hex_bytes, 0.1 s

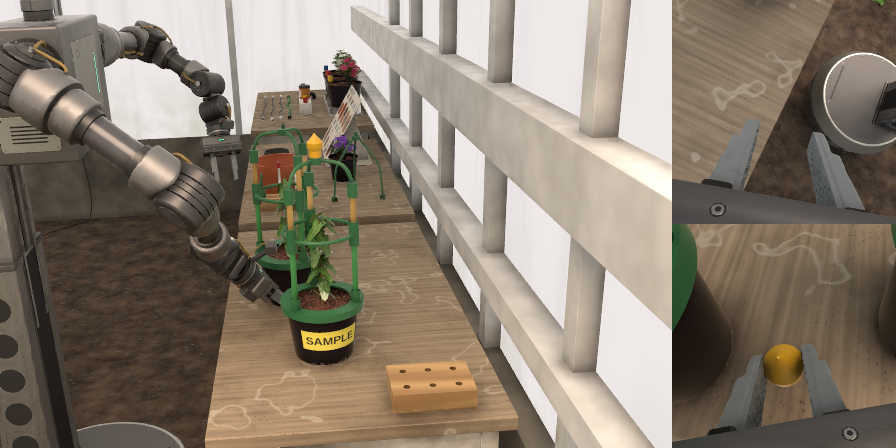R -144 751 1566, 64 71 29, 42 0 -91, 30. L -338 573 2036, 16 85 -50, -95 -1 -31, 43. Base. Camera 805, -1 34 94, 100 4 0

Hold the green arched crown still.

8817D66EC89C800762FFF8FB7818137C784E8399CC800800800
